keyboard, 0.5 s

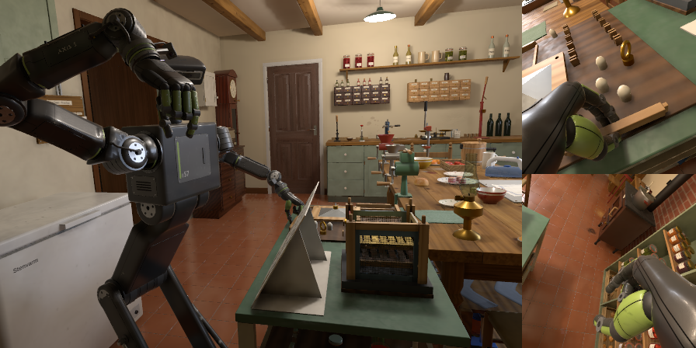R -159 26 681, 0 100 0, 87 0 -49, 22, tips 15 21 124, 15 72 125, 6 43 74, -10 40 66, -21 39 60. L 129 483 1513, -8 95 -29, -96 0 28, 10, tips 15 -34 124, 24 -59 125, 6 -59 125, -10 -40 59, -21 -40 53. Base. Camera 514, -1 17 99, 100 4 0

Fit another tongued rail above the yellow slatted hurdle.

R> x1 L> d2 r87 s1 x10 thumb -1 3 1 index 0 -1 1 middle 0 -1 0 ring 0 -1 -3 little 0 -1 -1
